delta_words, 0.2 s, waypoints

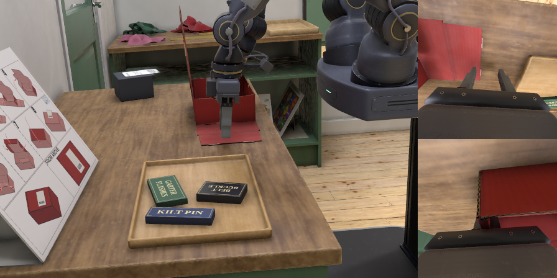R 3 382 1574, -49 87 -2, 5 0 -100, 9. L 14 362 1162, -9 100 0, 4 1 -100, 50. Base. Camera 407, -2 31 95, 100 6 0

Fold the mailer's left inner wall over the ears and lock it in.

R left 1 down 3 near 2 tipleft 1 close 9 L down 19 near 26 tipright 5 B500500500
